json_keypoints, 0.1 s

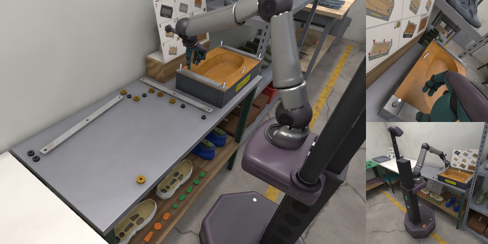R 571 -147 965, 2 -2 -100, 2 -100 2, 40, tips 15 19 124, 24 74 125, 6 74 125, -10 40 66, -21 39 59. Base. Camera 0 777 1509, 42 -65 -64, -81 -59 7
{"arm": {"points": [568.2, -144.8, 1084.7, 570.5, -117.2, 964.1, 571.7, -177.2, 965.4], "thumb": [15.1, 19.4, 124.5], "index": [24.1, 74.5, 125.3], "middle": [6.2, 74.5, 125.3], "ring": [-10.0, 40.2, 65.7], "little": [-21.5, 39.2, 59.4]}, "base": [0.0, 0.0, 0.000]}

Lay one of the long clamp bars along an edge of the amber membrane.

{"arm": {"points": [582.2, -81.1, 1073.1, 582.5, -53.3, 952.5, 583.2, -113.5, 953.7], "thumb": [15.0, 19.6, 124.5], "index": [24.1, 74.9, 125.3], "middle": [6.2, 74.7, 125.3], "ring": [-10.1, 40.2, 65.8], "little": [-20.9, 39.5, 58.6]}, "base": [0.0, 0.2, 0.000]}
